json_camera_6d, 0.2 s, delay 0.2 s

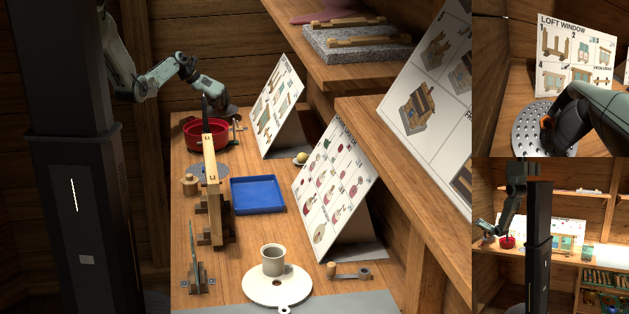R -66 -212 2446, 21 68 70, 89 17 -43, 17, tips 19 30 149, 20 80 150, 8 52 78, -13 50 69. Base. Camera 954, -4 -90 -44
{"arm": {"position": [-0.066, -0.212, 2.446], "rotation": [0.411, -0.716, 0.564, 0.886, 0.169, -0.431], "gripper": 0.017, "thumb": [0.019, 0.030, 0.149], "index": [0.020, 0.080, 0.150], "middle": [0.008, 0.052, 0.078], "ring": [-0.013, 0.050, 0.069]}, "base": [0.000, 0.000, 0.000]}

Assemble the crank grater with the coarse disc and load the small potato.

{"arm": {"position": [-0.066, -0.217, 2.445], "rotation": [0.411, -0.715, 0.565, 0.886, 0.168, -0.431], "gripper": 0.002, "thumb": [0.021, 0.046, 0.145], "index": [0.022, 0.065, 0.146], "middle": [0.008, 0.054, 0.076], "ring": [-0.013, 0.051, 0.068]}, "base": [0.000, 0.000, 0.000]}
